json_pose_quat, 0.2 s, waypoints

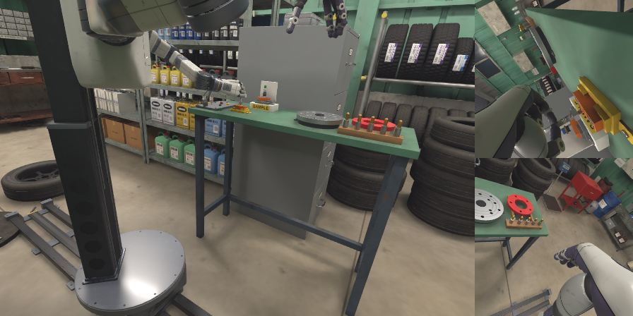R 556 -286 1209, 0 0 -100, 100 0 0, 96, tips 15 -12 123, 21 106 124, 4 106 125, -13 107 122, -28 104 102. L 546 327 965, 74 62 -26, -63 77 3, 0, tips 19 -35 106, 19 -53 108, 7 -45 63, -10 -43 56, -22 -41 51. Base. Camera 228 -903 1129, 23 90 -38, 97 -22 5
{"right": {"position": [0.556, -0.286, 1.209], "rotation": [0.000, -0.707, -0.707, 0.000], "gripper": 0.096, "thumb": [0.015, -0.012, 0.123], "index": [0.021, 0.106, 0.124], "middle": [0.004, 0.106, 0.125], "ring": [-0.013, 0.107, 0.122], "little": [-0.028, 0.104, 0.102]}, "left": {"position": [0.546, 0.327, 0.965], "rotation": [0.568, -0.258, 0.750, 0.218], "gripper": 0.000, "thumb": [0.019, -0.035, 0.106], "index": [0.019, -0.053, 0.108], "middle": [0.007, -0.045, 0.063], "ring": [-0.010, -0.043, 0.056], "little": [-0.022, -0.041, 0.051]}, "base": [0.000, 0.000, 0.000]}

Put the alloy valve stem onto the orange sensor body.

{"left": {"position": [0.546, 0.327, 0.963], "rotation": [0.569, -0.258, 0.750, 0.218], "thumb": [0.018, -0.038, 0.104], "index": [0.020, -0.048, 0.104], "little": [-0.021, -0.041, 0.051]}}
